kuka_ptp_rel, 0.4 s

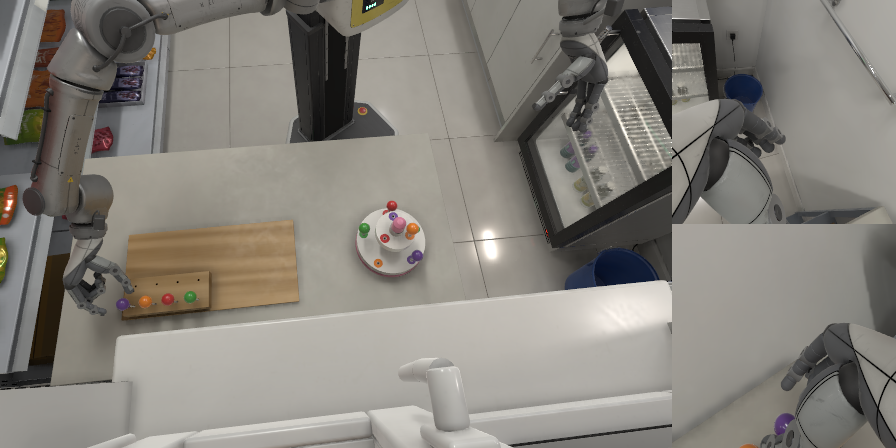R joints 78 109 -148 59 -115 -21 -47, 330 -940 119, 70 4 -71, 6 -100 0, 32, tips 13 18 134, 16 84 135, 7 47 80, -11 43 71. L joints 84 43 -50 99 -117 89 -40, 653 -11 340, 30 -69 -66, -60 -67 44, 104, tips 9 10 133, 25 -112 135, 6 -113 135, -11 -113 131. Torso joints 713. Base. Camera 727 -667 950, -27 24 -93, 63 78 2

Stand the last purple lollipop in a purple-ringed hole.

R: PTP_REL {A1 -4.15, A2 -2.06, A3 -0.14, A4 -1.78, A5 4.49, A6 -2.77, A7 -0.78}
R: GRIP(31.7)
